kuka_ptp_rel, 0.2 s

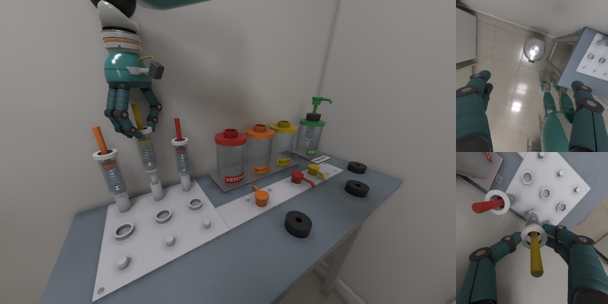R joints 104 51 -90 78 104 -80 -69, 554 -165 201, 0 0 -100, -43 90 0, 30, tips 0 -23 144, 12 23 146, -12 26 146. L joints 117 75 -86 88 -68 98 -51, 490 290 370, 0 0 -100, 0 -100 0, 126, tips 0 75 145, 12 -74 147, -12 -74 147. Torso joints 472. Base. Head -45 24. Camera 173 -65 294, 65 -64 -41, -70 -71 0

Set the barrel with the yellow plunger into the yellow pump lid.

R: PTP_REL {A1 1.10, A2 0.55, A3 0.54, A4 0.22, A5 0.77, A6 -1.46, A7 -0.01}
R: GRIP(15.9)
L: PTP_REL {A1 -0.18, A2 -0.08, A3 -0.06, A4 -0.02, A5 -0.01, A6 -0.10, A7 -0.02}
